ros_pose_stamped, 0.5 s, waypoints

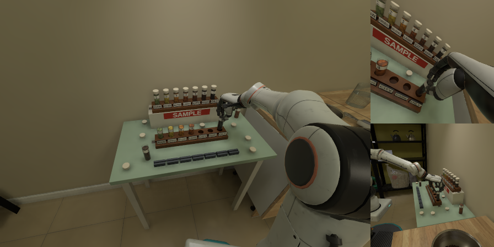R 718 44 138, 21 10 -97, 93 29 23, 23, tips 22 45 176, 34 90 178, 8 89 178, -14 60 80, -31 60 72. Base. Head 7 38. Camera 27 168 614, 78 10 -62, 13 -99 0
pose: {position: {x: 0.7183, y: 0.0435, z: 0.1378}, orientation: {x: 0.585, y: 0.803, z: 0.101, w: 0.056}}
gripper: {position: 0.0230}
thumb: {thumb_x: 0.0217, thumb_y: 0.0450, thumb_z: 0.1765}
index: {index_x: 0.0342, index_y: 0.0895, index_z: 0.1779}
middle: {middle_x: 0.0081, middle_y: 0.0890, middle_z: 0.1778}
ring: {ring_x: -0.0144, ring_y: 0.0600, ring_z: 0.0799}
little: {little_x: -0.0312, little_y: 0.0596, little_z: 0.0721}
base: {forward: 0.0000, left: 0.0000, turn_left: 0.000}
head: {pan: 0.131, tilt: 0.669}

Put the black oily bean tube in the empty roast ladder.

pose: {position: {x: 0.7187, y: 0.0412, z: 0.1333}, orientation: {x: 0.585, y: 0.803, z: 0.101, w: 0.055}}
gripper: {position: 0.0082}
thumb: {thumb_x: 0.0237, thumb_y: 0.0661, thumb_z: 0.1698}
index: {index_x: 0.0325, index_y: 0.0794, index_z: 0.1751}
middle: {middle_x: 0.0079, middle_y: 0.0784, middle_z: 0.1740}
ring: {ring_x: -0.0147, ring_y: 0.0604, ring_z: 0.0797}
little: {little_x: -0.0304, little_y: 0.0590, little_z: 0.0726}
base: {forward: 0.0000, left: -0.0001, turn_left: 0.000}
